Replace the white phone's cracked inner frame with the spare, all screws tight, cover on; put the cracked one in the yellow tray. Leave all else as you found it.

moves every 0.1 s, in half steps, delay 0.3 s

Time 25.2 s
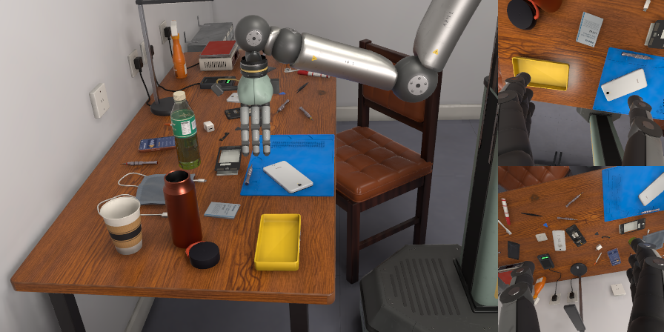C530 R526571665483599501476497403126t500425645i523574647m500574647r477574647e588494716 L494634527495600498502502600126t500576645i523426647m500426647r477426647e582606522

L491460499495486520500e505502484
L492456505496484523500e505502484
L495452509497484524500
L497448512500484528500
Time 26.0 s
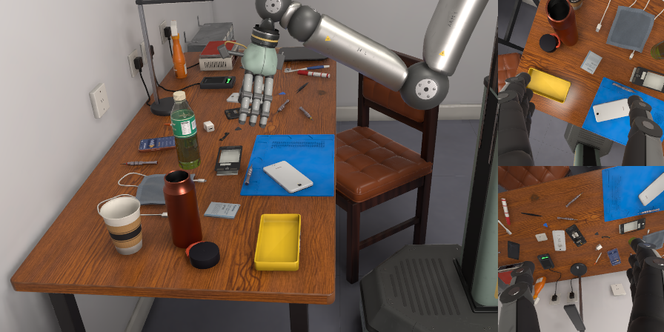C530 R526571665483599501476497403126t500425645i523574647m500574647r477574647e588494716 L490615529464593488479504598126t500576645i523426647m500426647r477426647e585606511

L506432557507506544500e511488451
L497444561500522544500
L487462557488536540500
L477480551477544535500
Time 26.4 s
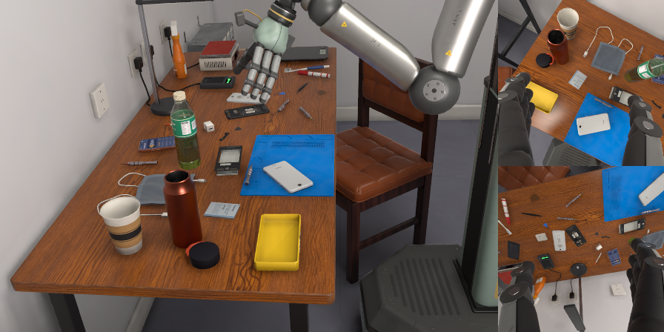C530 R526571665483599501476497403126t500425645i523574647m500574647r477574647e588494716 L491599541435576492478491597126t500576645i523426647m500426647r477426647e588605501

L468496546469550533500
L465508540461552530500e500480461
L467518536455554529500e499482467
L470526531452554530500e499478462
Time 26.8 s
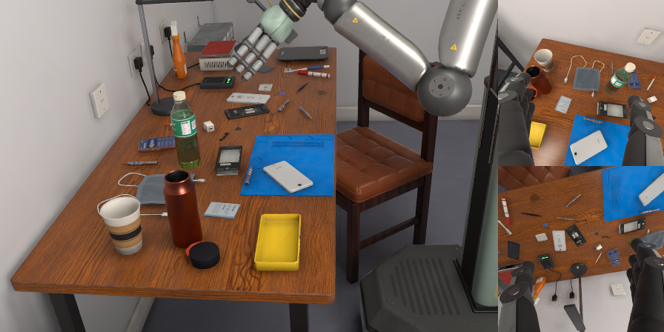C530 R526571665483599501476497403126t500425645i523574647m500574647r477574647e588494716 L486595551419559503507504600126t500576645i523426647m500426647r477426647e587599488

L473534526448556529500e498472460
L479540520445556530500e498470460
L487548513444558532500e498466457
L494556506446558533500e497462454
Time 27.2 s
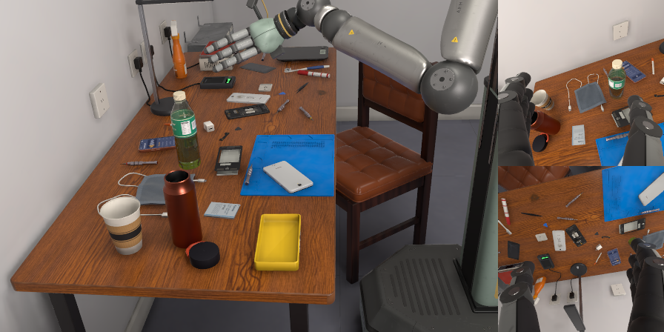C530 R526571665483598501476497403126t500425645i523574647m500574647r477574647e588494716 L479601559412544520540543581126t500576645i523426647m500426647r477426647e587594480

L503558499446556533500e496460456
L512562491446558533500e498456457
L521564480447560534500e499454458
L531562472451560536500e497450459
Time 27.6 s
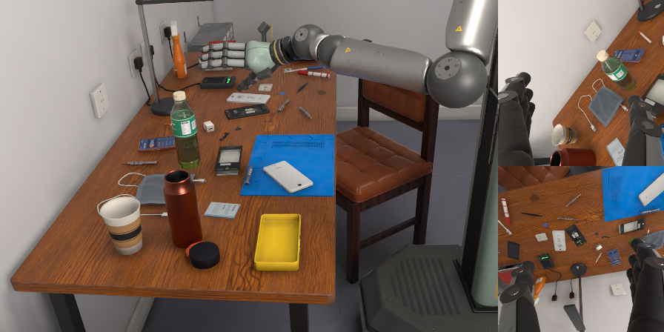C530 R526571665483599501476497403126t500425645i523574647m500574647r477574647e588494716 L477612562415535541549579535126t500576645i523426647m500426647r477426647e586586470

L540556468451564536500e493446461
L547538472453568537500e484440465
L544516484458566536500e472438472
L533490503467556529500e464444483
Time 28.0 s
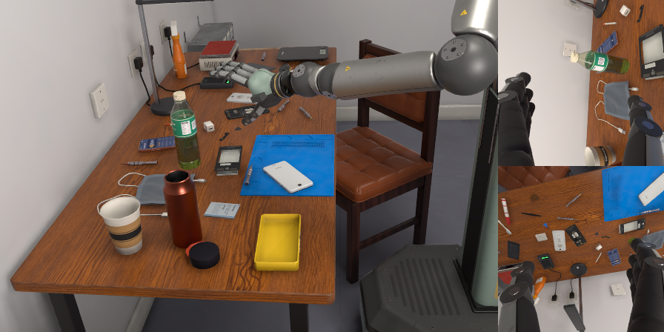C530 R526571665483598501476497403126t500425645i523574647m500574647r477574647e588494716 L484626557430534563529594482126t500576645i523426647m500426647r477426647e586575461

L519470518475546522500e457452493
L514462527478538517500e456456500
L511460528479532516500e460456502
L513458522479530516500e465454500
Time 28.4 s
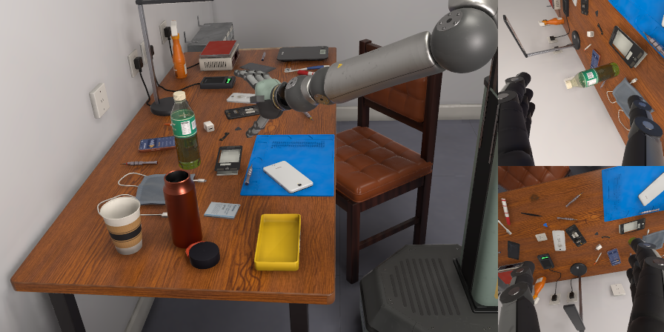C530 R526571664483599501476497403126t500425645i523574647m500574647r477574647e588494716 L491625557453538579493588453126t500576645i523426647m500426647r477426647e579563456

L514462515477530515500e467454501
L514464508477528515500e468452502
L513466501477526515500e474452501
L515468495478526513500e476452502
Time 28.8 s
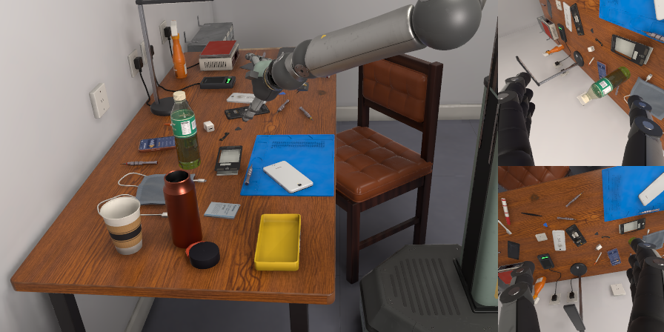C530 R526571665483599501476497403126t500425645i523574647m500574647r477574647e588494716 L495617562468548582468576443126t500576645i523426647m500426647r477426647e572552456

L515470490477526512500e477452503
L517470487477524512500e483450501
L519470483477524515500e488454500
L521468480476526513500e487452502
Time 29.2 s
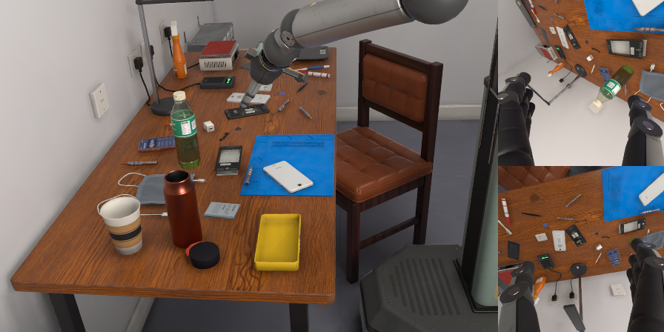C530 R526571665483599501476497403126t500425645i523574647m500574647r477574647e588494716 L497611560477557579451563440126t500576645i523426647m500426647r477426647e568542456

L526468480476526513500e490450501
L526466480475526515500e495452501
L531468479473528514500e495458501
L533466475470530515500e495458504
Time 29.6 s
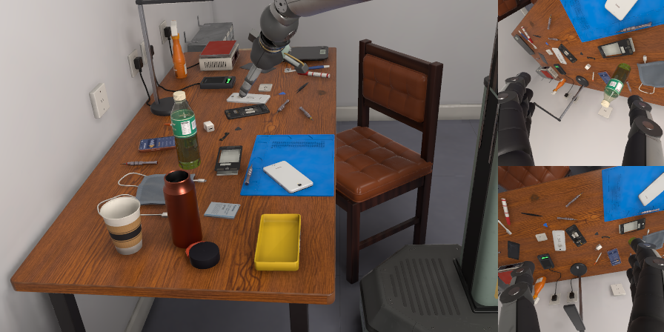C530 R526571665483599501476497403126t500425645i523574647m500574647r477574647e588494716 L501605556484568571434546441126t500576645i523426647m500426647r477426647e566531455

L535466472470532515500e497454501
L536468470470532515500e499456502
L536468468470530515500e501460503
L533468464471528513500e502462504
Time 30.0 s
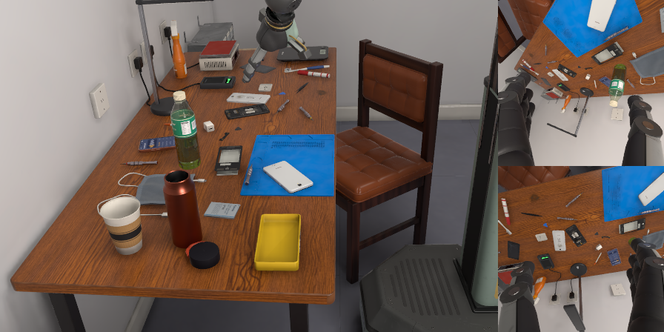C530 R526571665483599501476497403126t500425645i523574647m500574647r477574647e588494716 L508598550490580559417526450126t500576645i523426647m500426647r477426647e567521455

L530470462471528513500e502462504
L529470459471526513500e504464505
L527470458472524511500e507462504
L526472457473522510500
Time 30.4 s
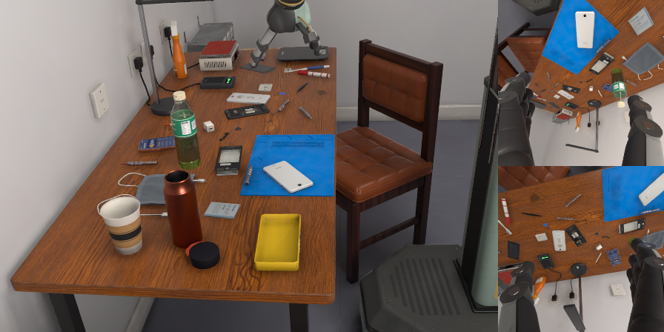C530 R526571665483599501476497403126t500425645i523574647m500574647r477574647e588494716 L516591541491591540405504469126t500576645i523426647m500426647r477426647e569513455

L522474459474522508500
L519474460476520509500
L518476462479516508500e508476502
L517478464480514507500e507472504
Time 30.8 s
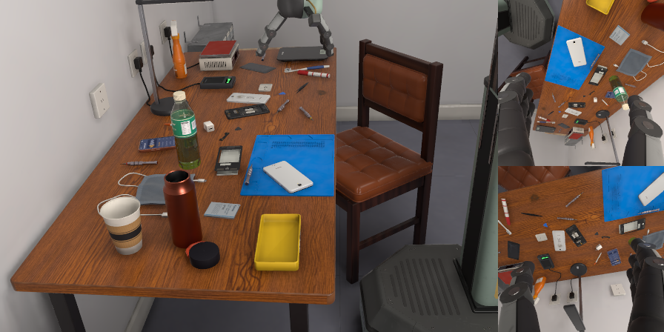C530 R526571665483599501476497403126t500425645i523574647m500574647r477574647e588494716 L520586532489596526402493483126t500576645i523426647m500426647r477426647e571507455

L517478468481514505500e504476505
L515480471484512504500e504482505
L512482472485510505500e507482504
L510484476486508503500e503486502
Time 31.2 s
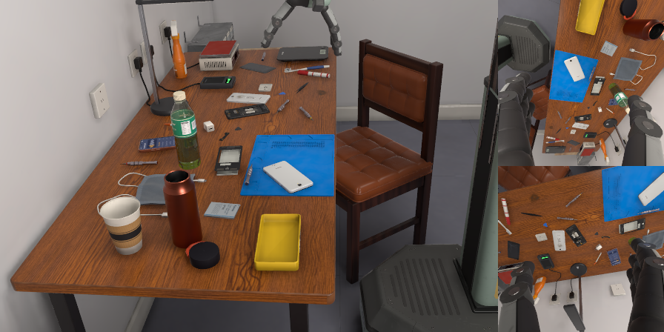C530 R526571664483599501476497403126t500425645i523574647m500574647r477574647e588494716 L523581524486598513401486497126t500576645i523426647m500426647r477426647e574502454

L508488482489506503500e501490503
L508490486492504502500
L507492488495504501500
L505494491496502500500
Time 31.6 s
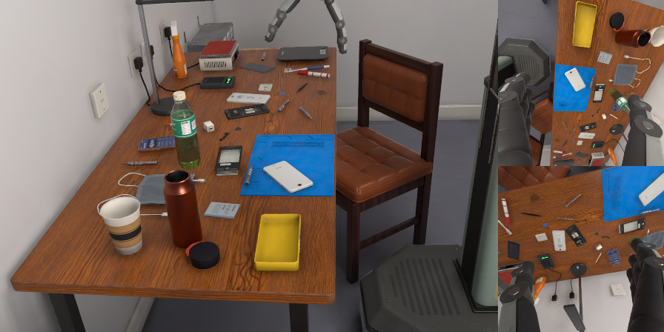C530 R526571665483599501476497403126t500425645i523574647m500574647r477574647e588494716 L525578519483599504402483505126t500576645i523426647m500426647r477426647e575499454

L504496498
hold
hold
hold
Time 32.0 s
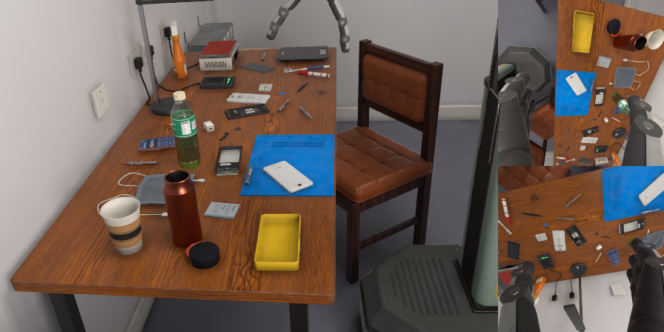C530 R526571664483599501476497403126t500425645i523574647m500574647r477574647e588494716 L525577517483599501402483507126t500576645i523426647m500426647r477426647e576498455

hold
hold
L505498499
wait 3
R502500501 L502500501
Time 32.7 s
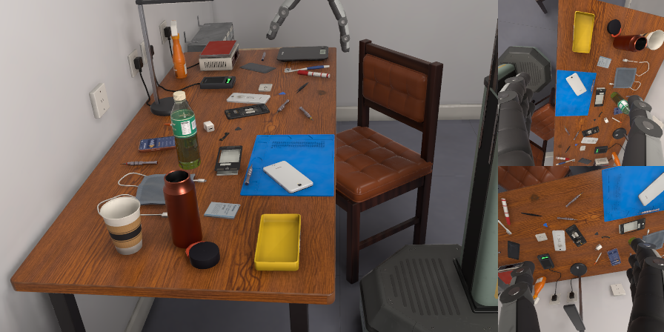C530 R526571665483599501476497403126t500425645i523574647m500574647r477574647e588494716 L526577517483599501402483507126t500576645i523426647m500426647r477426647e576498454

R503506499e498506499 L502506501e499506502
R503516499e498516499 L503516499e499518502
R503526499e498526499 L504526500e497528501
R502534501e498534499 L503534499e497534501
R502542501e498542499 L502542501e497542501
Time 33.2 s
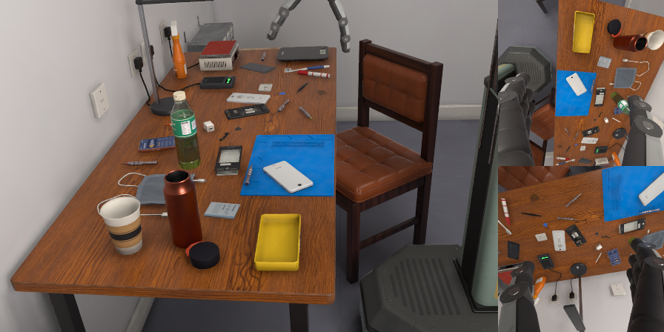C530 R526572664483598501476497403126t500425645i523574647m500574647r477574647e588496716 L525578517483599501402483507126t500576645i523426647m500426647r477426647e576500455

R503548499e496548500 L502548501e497546501
R503552499e496550500 L503552499e497548501
R504550500e497548501 L503548499e497548501
R503546502e497546501 L502546501e497546501
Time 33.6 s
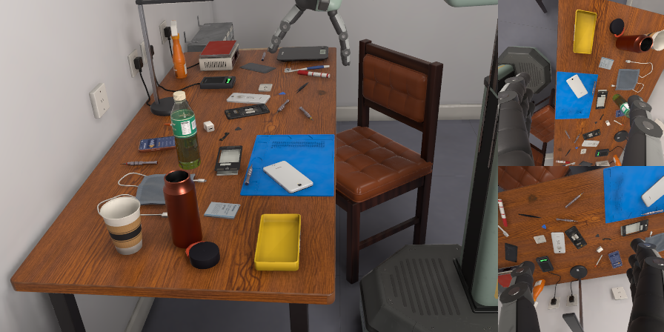C530 R526582664483599501476497403126t500425645i523574647m500574647r477574647e588504716 L526588517483599501402483507126t500576645i523426647m500426647r477426647e576509455

R502542501e498544499 L502544501e497544501
R503542499e497544498 L503542499e499544502
R503542499e497544498 L503540499e499544502
R503542499e497544498 L503542499e499544502
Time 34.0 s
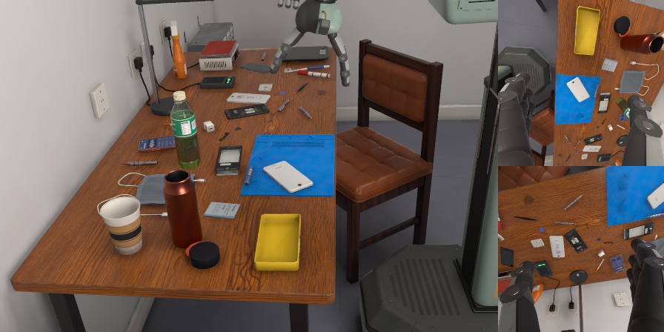C530 R526593665483599501476497403126t500425645i523574647m500574647r477574647e588515716 L526599517483599501402483507126t500576645i523426647m500426647r477426647e575519454

R502542501e498544499 L502542501e497544501
R502542501e498544499 L502544501e497544501
R502542501e498544499 L502544501e497544501
R503542499e497544498 L503542499e499544502
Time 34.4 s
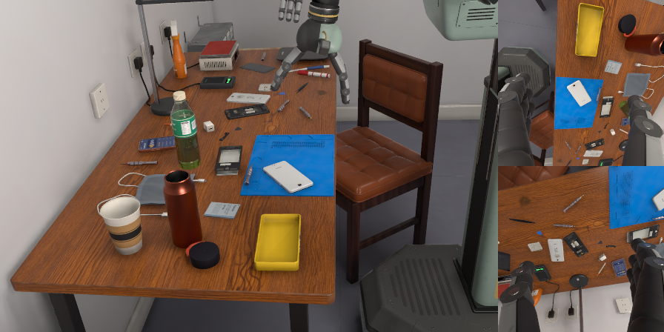C530 R526601664483599501476497403126t500425645i523574647m500574647r477574647e588525716 L526607517483599501402483507126t500576645i523426647m500426647r477426647e576529454

R503544499e497544498 L503542499e500544500
R503542499e498544499 L503540499e499544502
R503542499e498544499 L502542501e497544501
R502544501e497546501 L502544501e497546501
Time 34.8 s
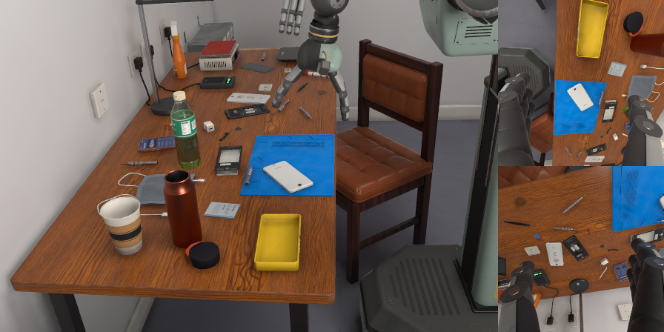C530 R526611665483599501476497403126t500425645i523574647m500574647r477574647e588534716 L526617517483599501402483507126t500576645i523426647m500426647r477426647e576539454

R502544501e496546500 L502544501e497544501
R503540499e498542499 L503540499e499542502
R503542499e498542499 L503542499e500542500
R503542499e498544499 L503542499e499544502
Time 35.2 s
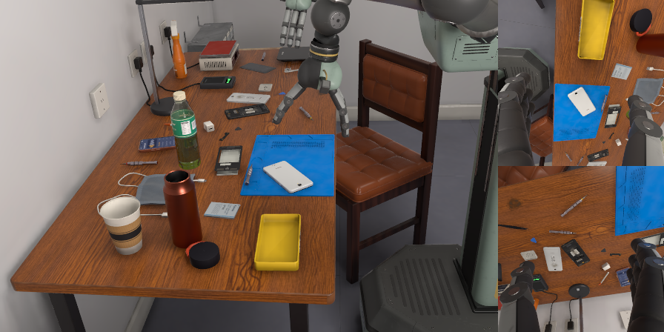C530 R526622665483599501476497403126t500425645i523574647m500574647r477574647e588544716 L526628517483599501402483507126t500576645i523426647m500426647r477426647e575549454

R502540501e498542499 L502538501e499542502
R502532501e499538497 L502532501e499540502
R503524499e499532497 L503524499e500532500
R503514499e498520499 L503516499e500520500
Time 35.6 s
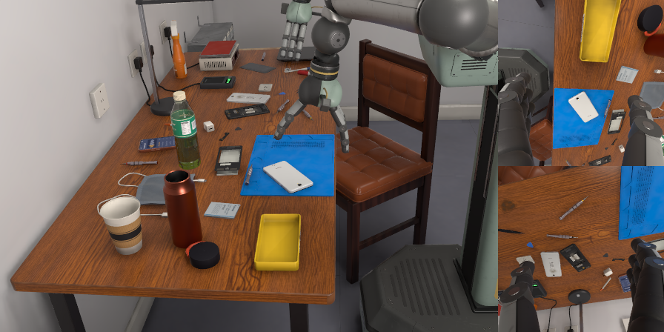C530 R526630665483599501476497403126t500425645i523574647m500574647r477574647e588553716 L526636517483599501402483507126t500576645i523426647m500426647r477426647e576558454

hold
hold
hold
hold
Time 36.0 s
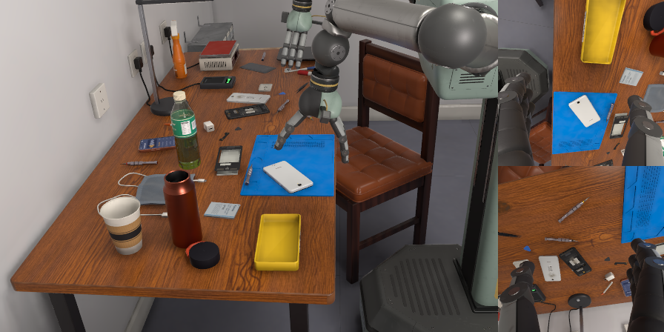C530 R526635665483599501476497403126t500425645i523574647m500574647r477574647e588558716 L526641517483599501402483507126t500576645i523426647m500426647r477426647e576563454

hold
L493488531501492498500t500497500i500503500m500503500r500503500e476460532
L484476563500482496500t500493500i500507500m500507500r500507500e455424564
L478468576499478495500t500491500i500509500m500509500r500509500e449420579
L479476574500478493500t500490500i500510500m500510500r500510500e449444574
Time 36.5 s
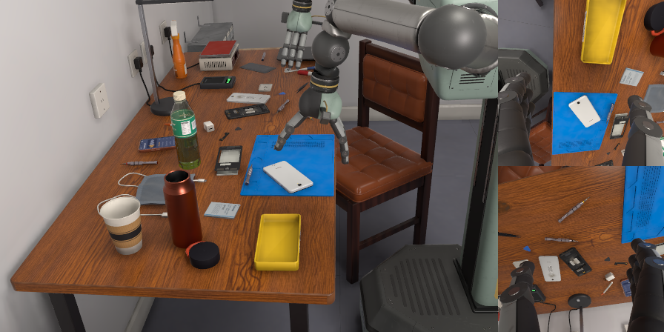C530 R526635665483599501476497403126t500425645i523574647m500574647r477574647e588558716 L526641517484599501402483506126t500576645i523426647m500426647r477426647e574560457

L481508568501478494500t500490500i500510500m500510500r500510500e444474567
L484542563503480495500t500492500i500504500m500504500r500504500
L483558560503482495500t500494500i500504500m500504500r500504500
L482560561503482495500t500499500i500500499m500500499r500500499
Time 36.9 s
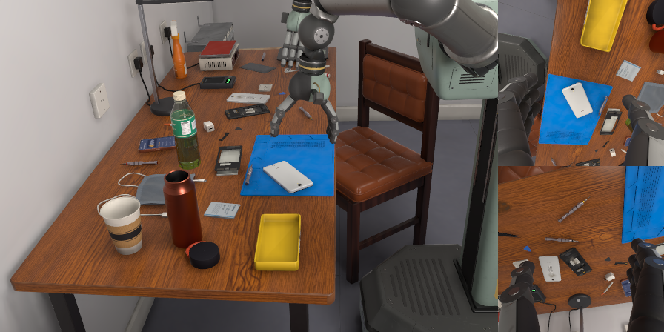C530 R526635665483599501476497403126t500425645i523574647m500574647r477574647e588558716 L521636533488599498401488490110t500565645i523438647m500438647r477438647e563547473

L481560563503480495500t500494502i500507501m500507501r500507501
L482558561503482495500t500503499i500501500m500501500r500501500
L484554554502484497500t500500499i500502500m500502500r500502500
L488552548502484497500t500496500i500502500m500502500r500502500
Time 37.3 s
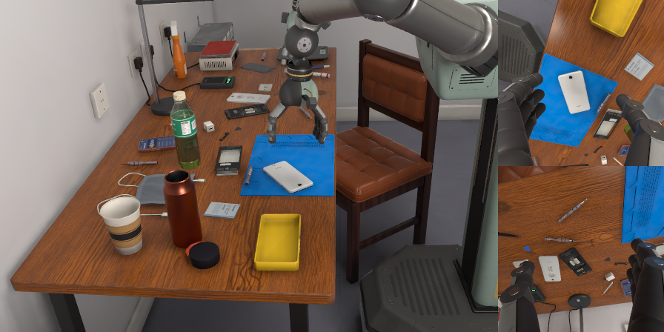C530 R526635665483599501476497403126t500425645i523574647m500574647r477574647e588558716 L516650548494600498404493473098t500559646i523443647m500443647r477443647e549551487

L489552547504484498500t500478500i500511500m500511500r500511500
L488552544504486498500t500499500i500500499m500500499r500500499
L488552544504486498500t500503499i500497500m500497500r500497500
L489548542502486497500
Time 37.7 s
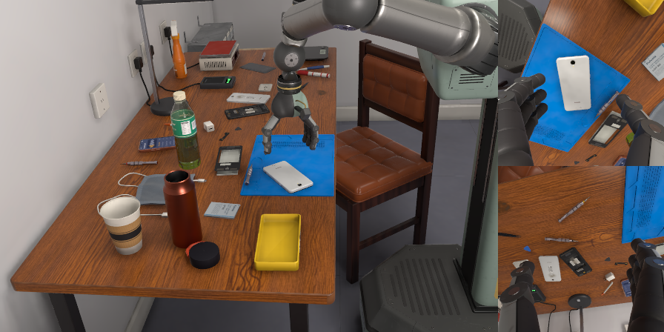C530 R526635665483599501476497403126t500425645i523574647m500574647r477574647e588558716 L513661559497600498407496463093t500557646i523446647m500446647r477446647e540559499

L492530525501490498500
hold
L503498499502500501500
hold
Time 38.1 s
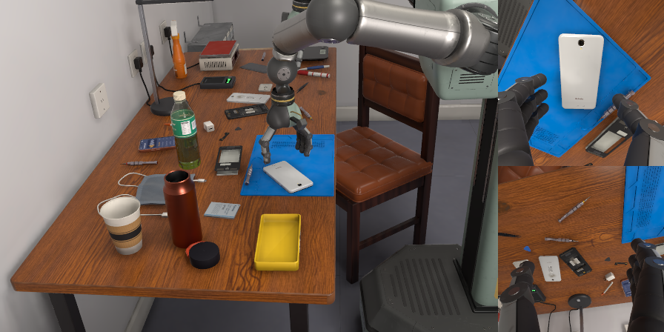C530 R526635665483599501476497403126t500425645i523574647m500574647r477574647e589558716 L510672568500600499412499453093t500556645i523445647m500445647r477445647e535566507

L502498497
R501500498
L501508498
L504524498501500498500
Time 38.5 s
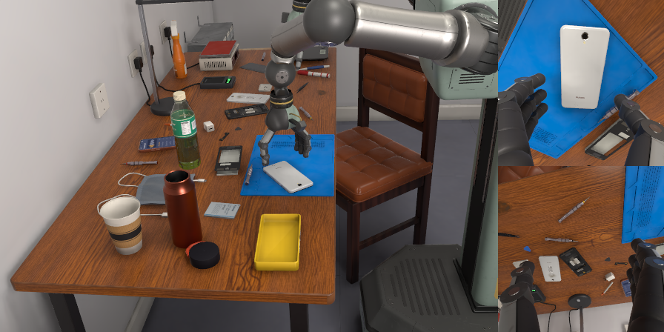C530 R526635665483598501476497403126t500425645i523574647m500574647r477574647e589558716 L511672569500600500412499453094t500556645i523445647m500445647r477445647e535566507

L504536498502500497500
L502540497503498495500
L502534497
L504524498
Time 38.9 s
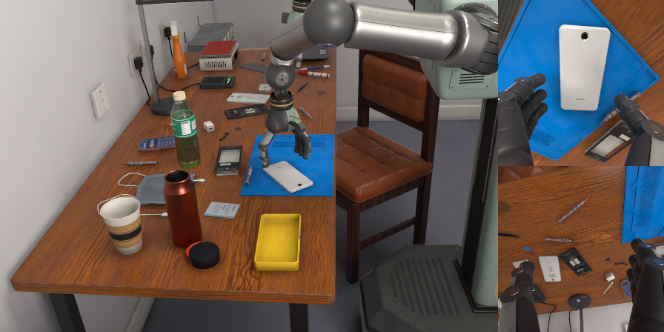C530 R526635665483598501476497403126t500425645i523574647m500574647r477574647e588558716 L511676568500600500412501453094t500556645i523445647m500445647r477445647e534570507

L503516499
L501514498
L501512498
hold
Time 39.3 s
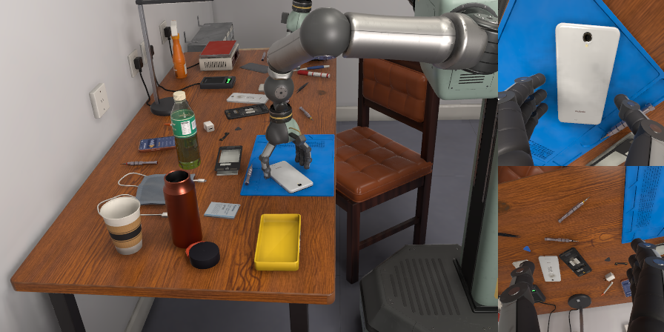C530 R526635665483599501476497403126t500425645i523574647m500574647r477574647e588558716 L511683568502600501412503452094t500556645i523445647m500445647r477445647e533574507

hold
hold
hold
Lt500495500i500502500m500502500r500502500
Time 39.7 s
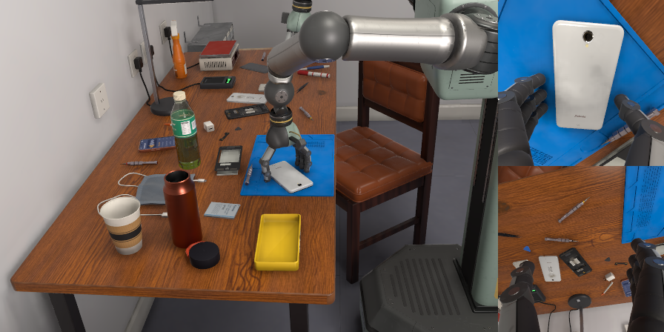C530 R526635665483599501476497403126t500425645i523574647m500574647r477574647e588558716 L511685568502600501412502452094t500556645i523445647m500445647r477445647e533575508

Lt500491500i500506500m500506500r500506500
Lt500488500i500509500m500509500r500509500
Li500511500m500511500r500511500
Lt500500501i500499500m500499500r500499500
Lt500498500i500499500m500499500r500499500
Lt500497500i500499500m500499500r500499500
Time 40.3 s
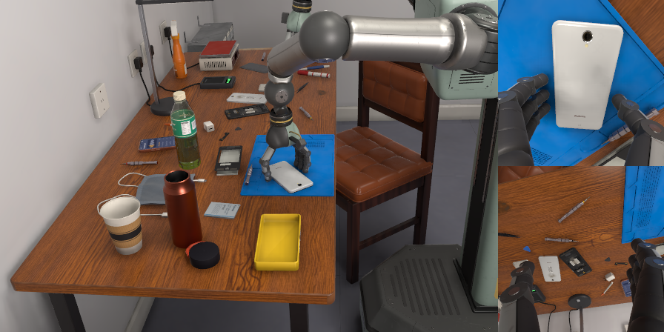C530 R526635665483599501476497403126t500425645i523574647m500574647r477574647e588558716 L511684568502600501412502452081t500550645i523451647m500451647r477451647e533575508

Li500502500m500502500r500502500
Lt500497500
Lt500496500i500502500m500502500r500502500
Li500502500m500502500r500502500
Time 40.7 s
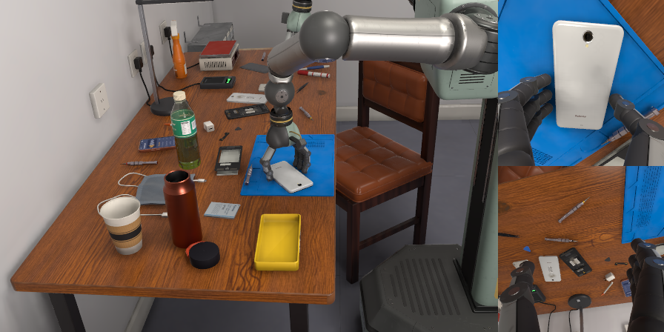C530 R526635665483599501476497403126t500425645i523574647m500574647r477574647e588558716 L511684568502600501412502452077t500548645i523453647m500453647r477453647e533575508

hold
Lt500496500i500502500m500502500r500502500
hold
Lt500496500
Lt500495500i500502500m500502500r500502500
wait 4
L513500510503480499500
L522500522503458499500
L525500529501450498500
L523500528501454498500e494510518
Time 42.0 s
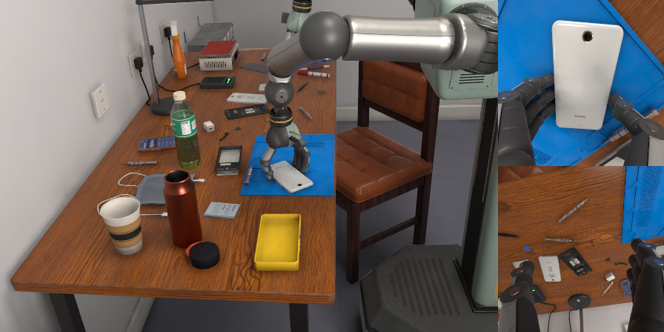C530 R526635665483599501476497403126t500425645i523574647m500574647r477574647e588558716 L511684569502600502415503447074t500547645i523456647m500456647r477456647e533575507

L518500517500470500500i500502500
hold
hold
Li500501500
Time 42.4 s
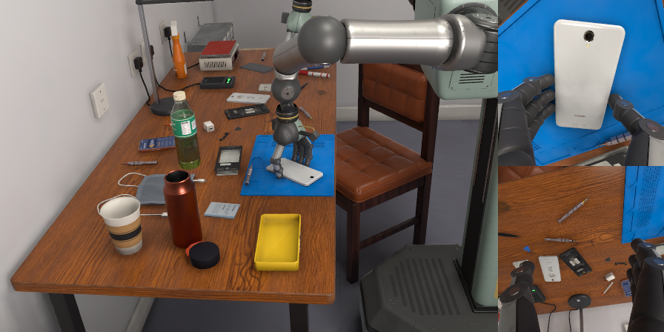C530 R526635665483599501476497403126t500425645i523574647m500574647r477574647e588558716 L515684574501600502435502424073t500547645i523456647m500456647r477456647e532577510

Lt500496500
Lt500499500i500501500m500501500r500501500
Lt500501500i500499500m500499500r500499500
hold
Lt500501500i500498500m500498500r500498500
Lt500501500i500498500m500498500r500498500
Lt500504500i500496500m500496500r500496500
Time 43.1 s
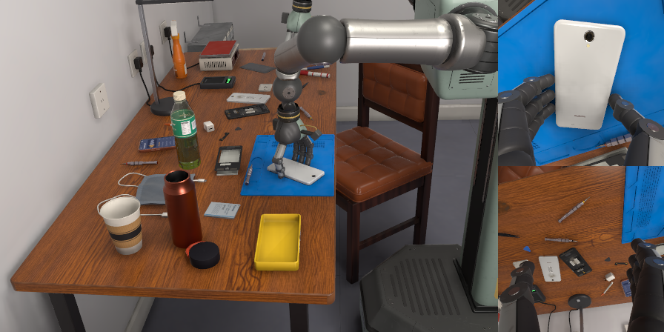C530 R526635665483599501476497403126t500425645i523574647m500574647r477574647e588558716 L516685574502600502436502423077t500549645i523455647m500454647r477454647e532577510

Lt500506500i500494500m500495500r500495500
Lt500506500
Lt500506500m500497500
hold
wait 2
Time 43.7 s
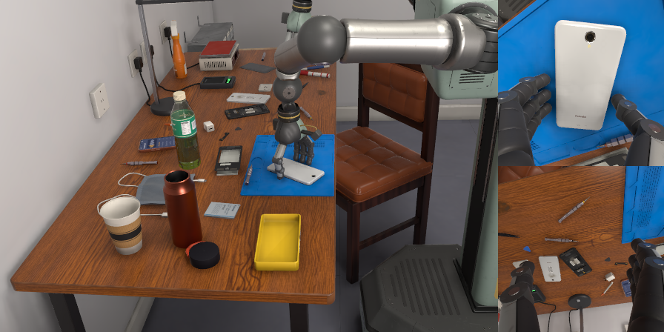C530 R526635665483599501476497403126t500425645i523574647m500574647r477574647e588558716 L516685574502600502436502423088t500555645i523450647m500450647r477450647e532577510

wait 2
L501486498t500501500
L501468498t500500499
L501444498t500498500
L503430499
L503450499t500498500
